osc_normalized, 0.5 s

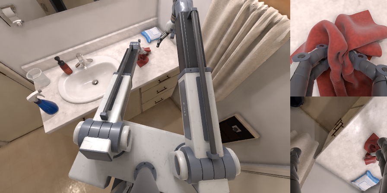R 611 14 1160, 0 0 -100, 0 100 0, 126, tips 0 -75 146, 12 74 147, -12 74 147. L 829 266 842, 59 3 -81, 4 -100 -1, 12, tips 0 22 144, 12 -8 146, -12 -6 144. Camera 21 15 1665, 43 11 -90, 25 -97 0

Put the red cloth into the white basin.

[0.000, -0.001, 0.000, 0.000, 0.000, 0.000, -1.00, 0.000, 0.000, 0.000, 0.000, 0.000, 0.000, 0.000, 0.000, 0.000, -0.004, 0.069, -0.001, 0.000, 0.000, 0.000, 1.00, 0.000, 0.000, 0.000, 0.000, 0.000, 0.000, 0.000, 0.000, 0.000]
